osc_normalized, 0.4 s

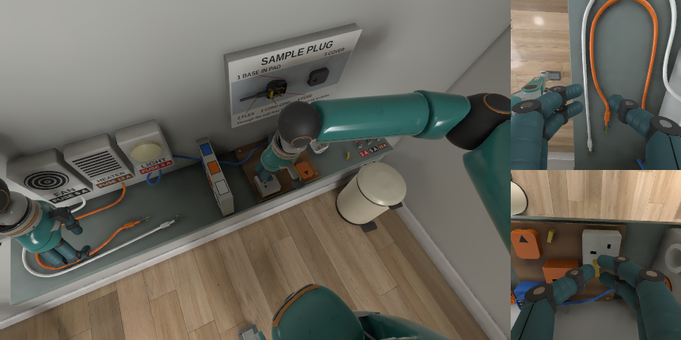R 465 -75 80, 15 3 -99, -15 99 0, 3, tips 0 -10 145, 12 10 146, -12 11 146. L 445 376 87, 0 0 -100, 100 5 0, 30, tips 0 24 146, 12 -23 147, -12 -23 147. Base. Camera 212 94 633, 43 -21 -88, -35 -93 5

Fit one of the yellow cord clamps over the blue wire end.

[0.325, -0.365, 0.028, -0.016, -0.003, -0.134, 1.00, 0.000, 0.000, 0.000, 0.000, 0.000, 0.000, 0.000, 0.000, 0.000, 0.000, 0.000, 0.000, 0.000, 0.000, 0.000, 0.52, 0.000, 0.000, 0.000, 0.000, 0.000, 0.000, 0.000, 0.000, 0.000, 0.000, 0.000, 0.000]
